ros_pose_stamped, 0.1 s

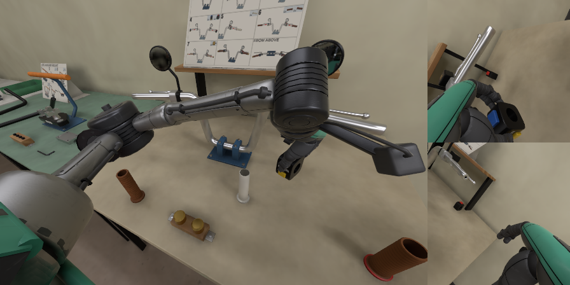R 403 -414 216, 43 17 -89, 83 33 46, 93, tips 15 -7 125, 24 100 125, 6 101 125, -10 40 66, -21 39 60. L 456 11 210, 10 19 -98, -89 45 -1, 44, tips 15 -16 125, 23 -75 125, 6 -75 125, -10 -43 56, -22 -42 51. Base. Head 26 29. Camera 166 42 470, 69 38 -62, 43 -90 -8
right_pose: {position: {x: 0.4030, y: -0.4137, z: 0.2162}, orientation: {x: 0.547, y: 0.803, z: 0.195, w: 0.134}}
right_gripper: {position: 0.0928}
right_thumb: {thumb_x: 0.0152, thumb_y: -0.0070, thumb_z: 0.1245}
right_index: {index_x: 0.0240, index_y: 0.1005, index_z: 0.1254}
right_middle: {middle_x: 0.0059, middle_y: 0.1011, middle_z: 0.1252}
right_ring: {ring_x: -0.0097, ring_y: 0.0400, ring_z: 0.0662}
right_little: {little_x: -0.0212, little_y: 0.0388, little_z: 0.0595}
left_pose: {position: {x: 0.4557, y: 0.0111, z: 0.2103}, orientation: {x: -0.522, y: 0.846, z: 0.053, w: 0.091}}
left_gripper: {position: 0.0439}
left_thumb: {thumb_x: 0.0149, thumb_y: -0.0163, thumb_z: 0.1245}
left_index: {index_x: 0.0234, index_y: -0.0752, index_z: 0.1255}
left_middle: {middle_x: 0.0055, middle_y: -0.0753, middle_z: 0.1254}
left_ring: {ring_x: -0.0101, ring_y: -0.0428, ring_z: 0.0559}
left_little: {little_x: -0.0221, little_y: -0.0416, little_z: 0.0505}
base: {forward: 0.0000, left: 0.0000, turn_left: 0.000}
head: {pan: 0.451, tilt: 0.498}

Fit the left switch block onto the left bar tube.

right_pose: {position: {x: 0.4024, y: -0.4157, z: 0.2157}, orientation: {x: 0.547, y: 0.803, z: 0.195, w: 0.134}}
right_thumb: {thumb_x: 0.0151, thumb_y: -0.0069, thumb_z: 0.1246}
right_index: {index_x: 0.0241, index_y: 0.1005, index_z: 0.1259}
right_middle: {middle_x: 0.0058, middle_y: 0.1016, middle_z: 0.1251}
right_ring: {ring_x: -0.0098, ring_y: 0.0401, ring_z: 0.0653}
right_little: {little_x: -0.0210, little_y: 0.0388, little_z: 0.0596}
left_pose: {position: {x: 0.4550, y: 0.0091, z: 0.2110}, orientation: {x: -0.522, y: 0.846, z: 0.054, w: 0.092}}
left_gripper: {position: 0.0291}
left_thumb: {thumb_x: 0.0180, thumb_y: -0.0499, thumb_z: 0.1154}
left_index: {index_x: 0.0216, index_y: -0.0575, index_z: 0.1214}
left_middle: {middle_x: 0.0052, middle_y: -0.0588, middle_z: 0.1204}
left_ring: {ring_x: -0.0106, ring_y: -0.0422, ring_z: 0.0565}
left_little: {little_x: -0.0218, little_y: -0.0416, little_z: 0.0504}
base: {forward: -0.0069, left: 0.0319, turn_left: 0.045}
head: {pan: 0.450, tilt: 0.499}
